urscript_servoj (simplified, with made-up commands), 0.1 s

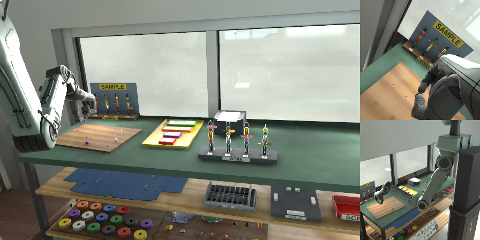R joints -27 16 97 -15 -76 22, 640 251 66, 6 1 -100, 100 7 6, 0, tips 22 43 129, 24 67 131, 8 53 82, -13 49 73. Torso joints 672. Base. Camera -364 -591 466, 88 35 -32, 35 -94 -6
servoj([-0.4777, 0.2858, 1.6946, -0.2630, -1.3239, 0.3882])
rq_move(255)
set_thumb([0.022, 0.043, 0.129])
set_index([0.024, 0.067, 0.131])
set_middle([0.008, 0.053, 0.082])
set_ring([-0.013, 0.049, 0.073])
set_torso([0.672])
set_base([0.000, 0.000, 0.0000])

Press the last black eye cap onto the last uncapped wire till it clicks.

servoj([-0.3830, 0.2414, 1.8034, -0.1997, -1.3716, 0.2870])
set_thumb([0.022, 0.045, 0.128])
set_index([0.024, 0.064, 0.130])
set_base([0.000, 0.000, -0.0002])
